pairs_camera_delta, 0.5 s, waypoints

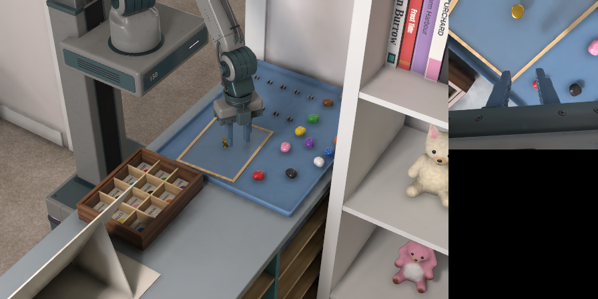R 34 -27 1863, 1 76 65, 93 -24 27, 34. Base. Camera 1291, 0 -76 -65

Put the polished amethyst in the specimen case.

position x=+191 y=-37 z=+74 rotation rx=+0.4 ry=+24.7 rz=+21.0 | base forward=+0 left=+0 turn_left=+0.0
